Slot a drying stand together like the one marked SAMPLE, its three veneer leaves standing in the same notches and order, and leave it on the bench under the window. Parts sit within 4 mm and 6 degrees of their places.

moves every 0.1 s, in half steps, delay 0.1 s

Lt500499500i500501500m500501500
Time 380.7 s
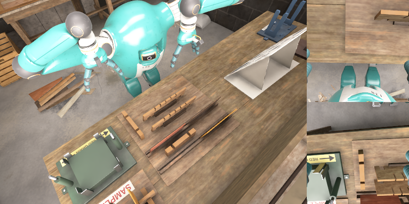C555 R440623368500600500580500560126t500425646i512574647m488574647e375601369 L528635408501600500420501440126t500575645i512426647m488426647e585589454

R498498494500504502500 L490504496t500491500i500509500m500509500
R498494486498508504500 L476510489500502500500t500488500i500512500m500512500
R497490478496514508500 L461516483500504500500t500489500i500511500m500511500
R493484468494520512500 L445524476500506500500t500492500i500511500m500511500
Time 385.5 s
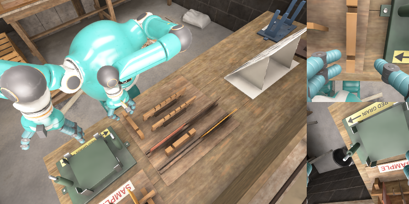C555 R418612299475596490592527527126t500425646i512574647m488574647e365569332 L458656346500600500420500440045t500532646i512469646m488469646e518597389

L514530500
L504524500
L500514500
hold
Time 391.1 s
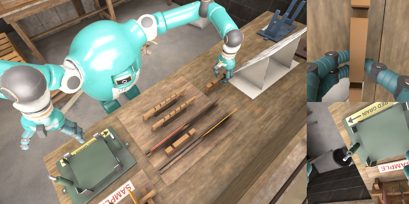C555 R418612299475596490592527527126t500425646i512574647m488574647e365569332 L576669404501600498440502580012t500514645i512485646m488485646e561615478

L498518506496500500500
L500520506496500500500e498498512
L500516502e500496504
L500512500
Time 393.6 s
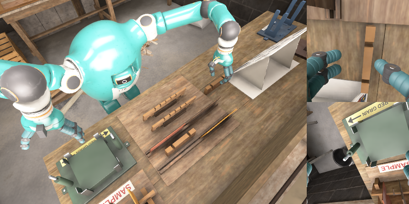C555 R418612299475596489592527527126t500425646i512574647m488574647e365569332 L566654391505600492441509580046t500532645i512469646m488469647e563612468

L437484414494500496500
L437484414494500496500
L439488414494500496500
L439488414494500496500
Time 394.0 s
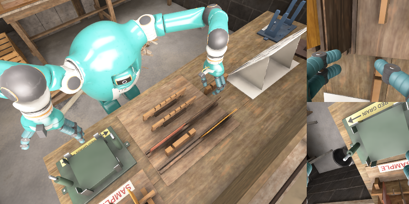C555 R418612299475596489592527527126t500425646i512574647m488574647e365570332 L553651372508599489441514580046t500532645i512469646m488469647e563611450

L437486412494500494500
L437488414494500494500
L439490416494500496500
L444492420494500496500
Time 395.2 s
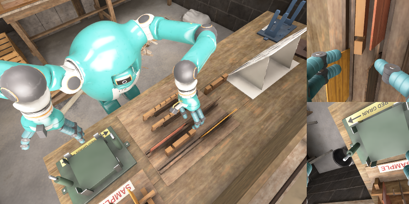C555 R418612299475596490592527527126t500425646i512574647m488574647e365570332 L527651333516597481442525578046t500532645i512469646m488469647e548611411

hold
L500504500t500497500i500504500m500504500
L502524498t500496500i500505500m500505500
L504548496i500505500m500505500
L508564492t500496500i500505500m500505500
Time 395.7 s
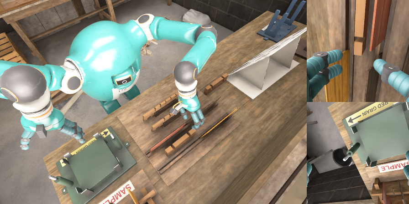C555 R418612299475596490592527527126t500425646i512574647m488574647e365570332 L528654333516597481442525578040t500529645i512473646m488472647e548614411

L510566488t500496500i500505500m500505500
L508562490t500496500i500505500m500505500
L506548492t500496500i500505500m500505500
L506532494t500496500i500505500m500505500
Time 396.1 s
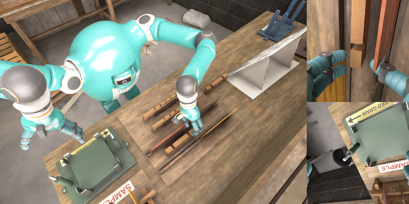C555 R418612299475596490592527527126t500425646i512574647m488574647e365570332 L529666331516597481442525578031t500525645i512478646m488477647e549619410

L504522496t500496501i500505500m500505500
L502512496t500496501i500505500m500505500
L500506498t500496500i500505500m500505500
Lt500495500i500505500m500505500
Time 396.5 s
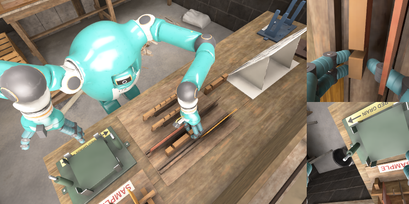C555 R418612299475596490592527527126t500425646i512574647m488574647e365570332 L530671330516597481442525578020t500521646i512483647m488483647e549622410

Lt500497500i500501500m500505500
Lt500496499i500503499m500503499
Lt500488495i500510496m500509496
Lt500480490i500516493m500515493
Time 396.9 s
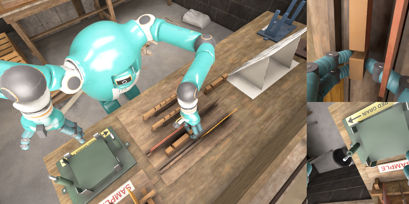C555 R418612299475596490592527527126t500425646i512574647m488574647e365570332 L530672330516597481442525578015t500518646i512485647m488486647e549622410

Lt500478489i500517492m500516492
L500496500i500517493m500516493
L500478500
L500456500
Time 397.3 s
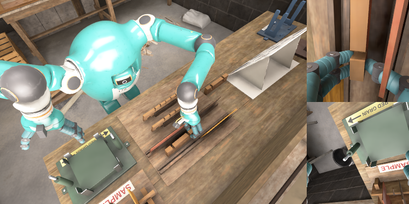C555 R418612299475596490592527527126t500425646i512574647m488574647e365570332 L530671330516597481442525578012t500517645i512487646m488487646e549621410

L500434498
L500418500
L500406498
L500398500
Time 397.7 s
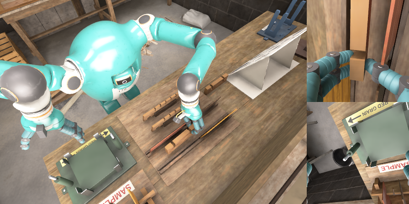C555 R418612299475596490592527527126t500425646i512574647m488574647e365570332 L530656330516597481442525578012t500517645i512487646m488487646e547612409

L500396510502500502500
L501402526
L504424556504500502500e513456538
L507454584504500502500e530454567
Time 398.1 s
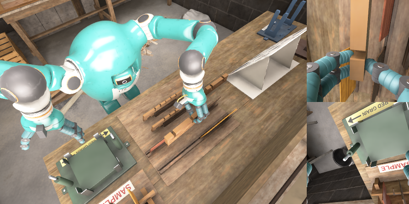C555 R418612299475596490592527527126t500425646i512574647m488574647e365569332 L530635334515597481442524578012t500517645i512487646m488487646e546601412

L509484600504500504500e541472583
L509508604504500504500
L509520604506500504500
L509520604506500504500
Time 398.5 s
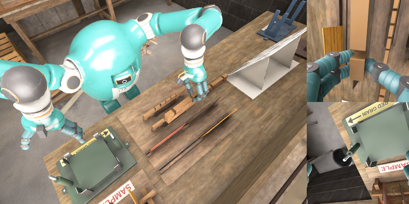C555 R418612299475596490592527527126t500425646i512574647m488574647e365569332 L532632355513598484442521579012t500517645i512487646m488487646e555599431

L507522604506500504500
L507522604504500504500
L509522604504500504500
L513524604506500504500e509504604
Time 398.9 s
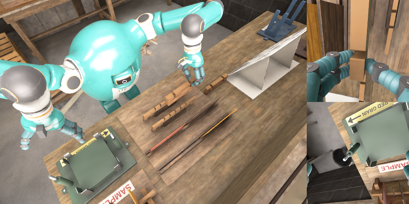C555 R418612299475596490592527527126t500425646i512574647m488574647e365569332 L533637378511599487441517579012t500517645i512487646m488487646e561602451

L517524603506500504500e501504608
L519524601506500504500e490500612
L523524601504500504500
L529524601504500504500
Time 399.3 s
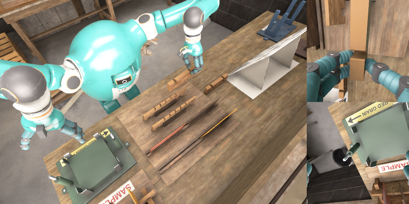C555 R418612299475596490592527527126t500425646i512574647m488574647e365569332 L537643401509599490441513580012t500517645i512487646m488487646e559602476

L533526597
L535526595506500502500
L537526595506500502500
L539528595504500504500
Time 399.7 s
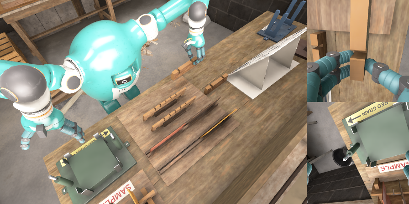C555 R418612299475596490592527527126t500425646i512574647m488574647e365569332 L544648422506600493441509580012t500517645i512487646m488487646e547600502

L541532595504500504500
L539536593504500502500e420482571
L535542581504500502500e436488552
L528546565504500502500
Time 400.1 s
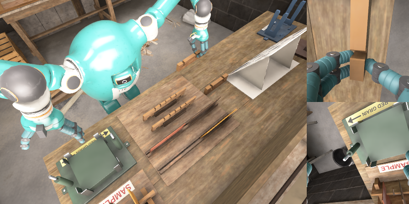C555 R418612299475596490592527527126t500425646i512574647m488574647e365569332 L551655440504600496441506580012t500517645i512487646m488487646e533597515

L521550547
L511548528504500500500
L506538514
L502528504
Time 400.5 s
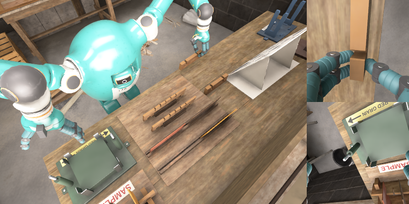C555 R418612299475596490592527527126t500425646i512574647m488574647e365569332 L555666451502600498441503581012t500517645i512487646m488487646e527595520

L500514500
hold
hold
L500504500490500498500
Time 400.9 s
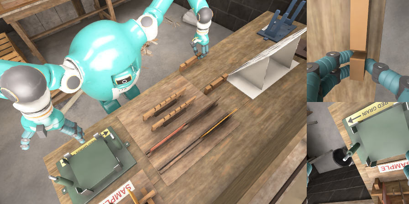C555 R418612299475596490592527527126t500425646i512574647m488574647e365569332 L555669451503600499441503581012t500517645i512487646m488487646e527595519

L500510500482502495500
L500512502480502493500
L500512500480502493500
L498514500
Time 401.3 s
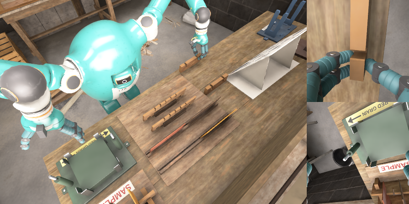C555 R418612299475596490592527527126t500425646i512574647m488574647e365569332 L555671451506599487442514580012t500517645i512487646m488487646e519594524

L500514500
L500512500
L500510500498500500500
hold
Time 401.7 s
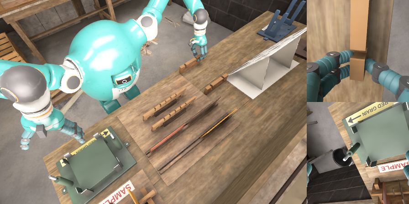C555 R418612299475596490592527527126t500425646i512574647m488574647e365569332 L555674451507598483443518580012t500517645i512487646m488487646e519593524

L500504502
L500502500
hold
hold
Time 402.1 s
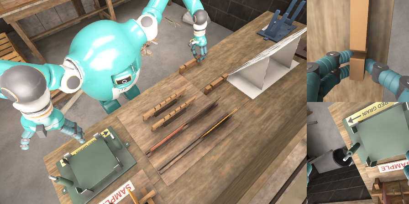C555 R418612299475596490592527527126t500425646i512574647m488574647e365569332 L555675451507598483443518580013t500517645i512486646m488487646e519593524

L500502500t500489496i500509497m500508497
L500504500t500501500i500501500m500501500
Lt500501500i500499500m500499500
Lt500502500i500497500m500497500
L500500500t500503500i500496500m500496500
L500494500t500508500i500490500m500490500e498508504
L500476500t500508500m500490500
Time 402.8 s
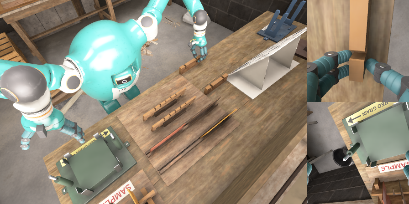C555 R418612299475596490592527527126t500425646i512574647m488574647e365569332 L555675451507598483443518580020t500520645i512483647m488483646e519594524

L498458498t500505500i500493500
L489446482502500500500
L477446463504500500500
L462456439504500502500
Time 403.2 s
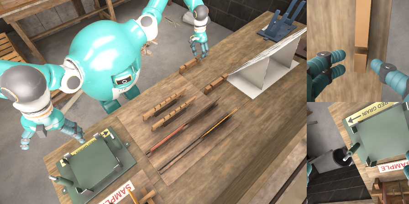C555 R418612299475596489592527527126t500425646i512574647m488574647e365569332 L554666448507598484443518580035t500527645i512475647m488474646e520594524

L450468420504500504500
L445480412506500504500
L441484410506498502500
L443486410504498502500
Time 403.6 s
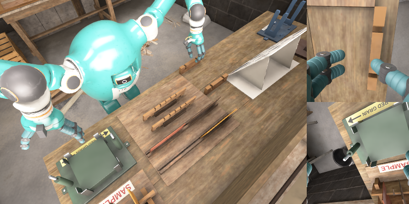C555 R418612299475596489592527527126t500425646i512574647m488574647e365569332 L543659432506599488442513581035t500527645i512474647m488474646e539598510

L443486410504500504500
L441486410504500504500e588532367
L441486410504498504500e569522356
L441486410506498502500e553516350
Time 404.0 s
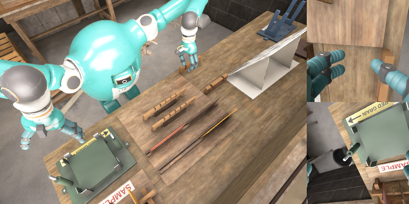C555 R418612299475596489592527527126t500425646i512574647m488574647e365569332 L531656412504599491441510580035t500527645i512474647m488474646e558604482

L443486412506500502500e531506351
L443486412504500502500
L443486410504500502500
L443488412506500502500
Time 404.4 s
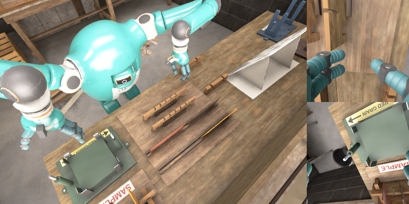C555 R418612299475596489592527527126t500425646i512574647m488574647e365569332 L520653396503600495441506580035t500527645i512474647m488474646e562605458

L443488414504500502500
L447492418504500502500e469488397
L452496426504500502500e467490413
L460502441
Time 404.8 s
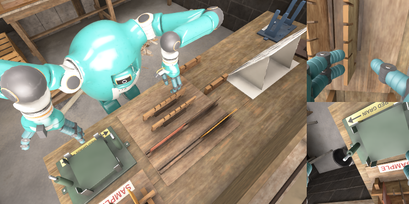C555 R418612299475596490592527527126t500425646i512574647m488574647e365569332 L507650375502600499440502580035t500527645i512474647m488474646e555604427

L469510455502500502500
L485518474
L494520490
L500514498
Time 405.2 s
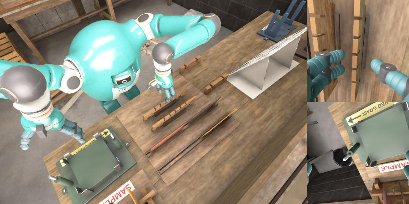C555 R418612299475596490592527527126t500425646i512574647m488574647e365569332 L502653367501600501440500580035t500527645i512474647m488474646e552606419

hold
hold
hold
L502522500t500496500i500505500m500504500
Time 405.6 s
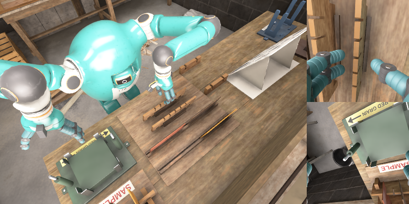C555 R418612299475596490592527527126t500425646i512574647m488574647e365569332 L502654367501600501440500580035t500527645i512474647m488474646e552606419

L502544502498500498500
L502546502t500496500i500505500m500504500
L500534500t500496500i500505500m500504500
L500526500t500496500i500505500m500504500
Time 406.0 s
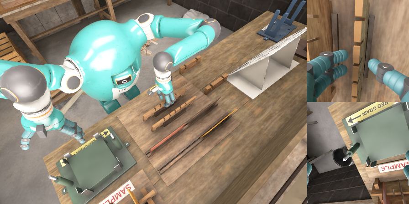C555 R418612299475596490592527527126t500425646i512574647m488574647e365569332 L502663367502600500440501580026t500522645i512480647m488479646e553611419

L500520500t500496500i500505500m500504500
L500512500t500496500i500505500m500504500
Lt500496500i500505500m500504500
L500502500t500496500i500505500m500504500
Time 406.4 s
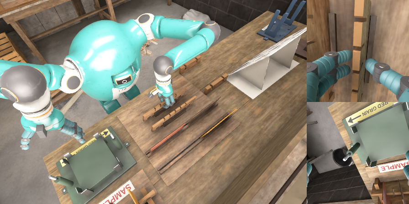C555 R418612299475596490592527527126t500425646i512574647m488574647e365569332 L502666367502600500440501580015t500517645i512486647m488483646e554613419

Lt500496501i500505500m500504501
Lt500496500i500506499m500504500
Lt500495500i500506500m500505500
Lt500500499i500501500m500506500
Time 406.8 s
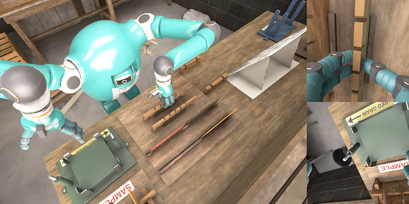C555 R418612299475596490592527527126t500425646i512574647m488574647e365569332 L502666367502600500440501580007t500513646i512490647m488488647e554613419

Lm500505500
L500496500t500497499i500503498m500501499
L500478500t500488496i500509496m500505497
L502456500500498500500t500480492i500515494m500511495
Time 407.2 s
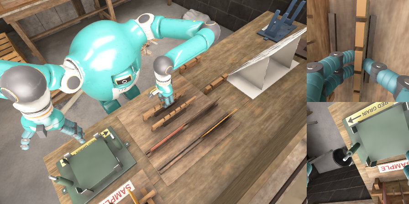C555 R418612299475596490592527527126t500425646i512574647m488574647e365569332 L502664367501600500440501580005t500513645i512491647m488490646e553612419

L508444510500490500500t500477488i500519491m500516492
L513446524500482500500e507464528
L525458543500472500500t500479489e516468549
L536474557502466500500e524480565
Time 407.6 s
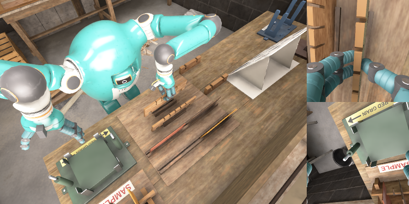C555 R418612299475596490592527527126t500425646i512574647m488574647e365569332 L505653372502600499430501572003t500511645i512491647m488491646e555605425

L542486563502462500500e526488575
L542492565500462502500e523492583
L540494565500462502500e519494585
L542496565502462500500e513492584
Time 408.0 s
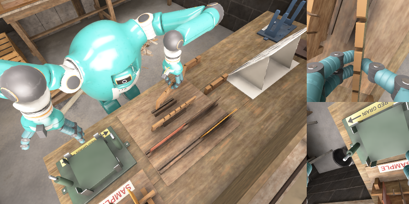C555 R418612299475596490592527527126t500425646i512574647m488574647e365569332 L513651384501600500415501553003t500511645i512491647m488491646e559603438

L546496563502462500500
L548496562502462500500
L550494560500462500500
L552496556500464500500
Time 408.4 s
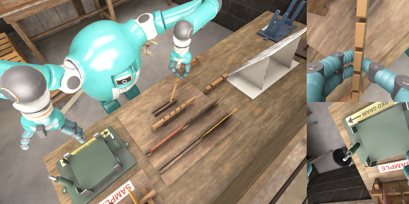C555 R418612299475596490592527527126t500425646i512574647m488574647e365569332 L524650399501600500403501523003t500511645i512491647m488491646e561602463

L556496554502464500500
L560496550502462500500
L565496546500462500500
L567496544500462498500
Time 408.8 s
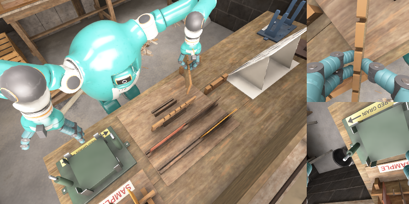C555 R418612299475596490592527527126t500425646i512574647m488574647e365569332 L537649411500600500400500495003t500511645i512491647m488491646e558602481

L567496540500462498500
L569496538500462500500
L569498536502464500500
L569500534502464500500
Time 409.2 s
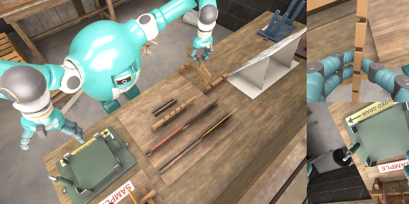C555 R418612299475596490592527527126t500425646i512574647m488574647e365569332 L550649418500600500405500470003t500511645i512491647m488491646e554602490

L565502532500466500500
L561504530500468498500
L547508524500472498500
L535514517500478500500
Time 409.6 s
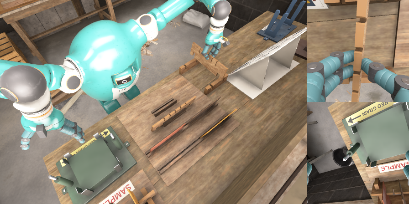C555 R418612299475596490592527527126t500425646i512574647m488574647e365569332 L563649425500600501415500447003t500511645i512491647m488491646e551602497

L520518511500488500500
L508520504500494498500
L500514500
hold
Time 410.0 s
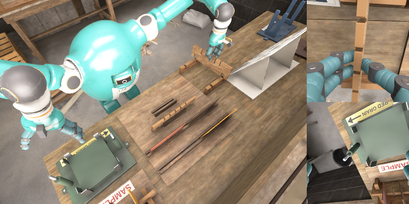C555 R418612299475596490592527527126t500425646i512574647m488574647e365569332 L567653427500600500420500440003t500511645i512491647m488491646e550602499

L500500500
hold
L500500500502500500500
L500500500506500496500
L500500500510498490500
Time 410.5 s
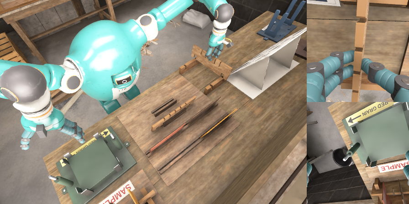C555 R418612299475596490592527527126t500425646i512574647m488574647e365569332 L567654427502600502420503440003t500511645i512491647m488491646e550602498

L500500498512498486500
L502500498512498488500
L502500498508500492500
L500502500
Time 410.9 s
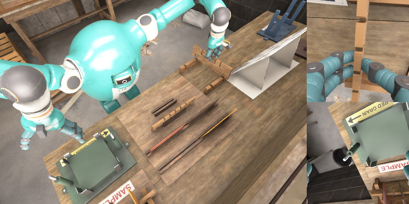C555 R418612299475596490592527527126t500425646i512574647m488574647e365569332 L567654427509599511421514440003t500511645i512491647m488491646e553603494

L500502500
hold
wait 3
L500500498
L500504498
